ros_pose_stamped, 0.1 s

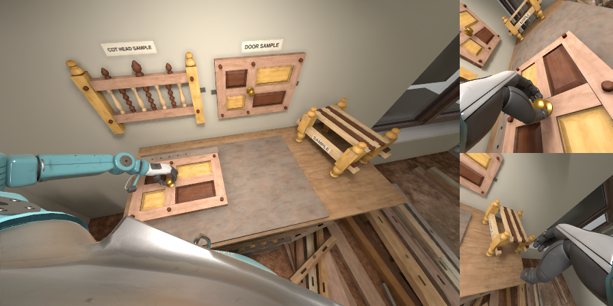R 469 -426 417, 21 -2 -98, 97 -10 21, 58, tips 15 11 125, 21 84 126, 5 84 126. L 336 410 74, 0 0 -100, -77 64 0, 23, tips 16 -28 125, 23 -66 125, 7 -66 125. Base. Head 19 50. Camera 92 25 702, 61 21 -77, 33 -95 0
right_pose: {position: {x: 0.4694, y: -0.4259, z: 0.4168}, orientation: {x: 0.739, y: 0.666, z: 0.070, w: 0.079}}
right_gripper: {position: 0.0583}
right_thumb: {thumb_x: 0.0155, thumb_y: 0.0106, thumb_z: 0.1245}
right_index: {index_x: 0.0213, index_y: 0.0837, index_z: 0.1256}
right_middle: {middle_x: 0.0047, middle_y: 0.0841, middle_z: 0.1258}
left_pose: {position: {x: 0.3363, y: 0.4097, z: 0.0737}, orientation: {x: -0.425, y: 0.905, z: 0.001, w: 0.002}}
left_gripper: {position: 0.0228}
left_thumb: {thumb_x: 0.0164, thumb_y: -0.0281, thumb_z: 0.1247}
left_index: {index_x: 0.0233, index_y: -0.0655, index_z: 0.1247}
left_middle: {middle_x: 0.0068, middle_y: -0.0662, middle_z: 0.1250}
base: {forward: 0.0000, left: 0.0000, turn_left: 0.000}
head: {pan: 0.333, tilt: 0.874}

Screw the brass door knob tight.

right_pose: {position: {x: 0.4697, y: -0.4258, z: 0.4166}, orientation: {x: 0.739, y: 0.666, z: 0.070, w: 0.079}}
right_gripper: {position: 0.0585}
right_thumb: {thumb_x: 0.0155, thumb_y: 0.0108, thumb_z: 0.1245}
right_index: {index_x: 0.0213, index_y: 0.0843, index_z: 0.1256}
right_middle: {middle_x: 0.0047, middle_y: 0.0843, middle_z: 0.1258}
left_pose: {position: {x: 0.3381, y: 0.4105, z: 0.0739}, orientation: {x: -0.308, y: 0.951, z: 0.001, w: 0.006}}
left_gripper: {position: 0.0082}
left_thumb: {thumb_x: 0.0140, thumb_y: -0.0379, thumb_z: 0.1223}
left_index: {index_x: 0.0227, index_y: -0.0624, index_z: 0.1239}
left_middle: {middle_x: 0.0066, middle_y: -0.0603, middle_z: 0.1230}
head: {pan: 0.332, tilt: 0.874}
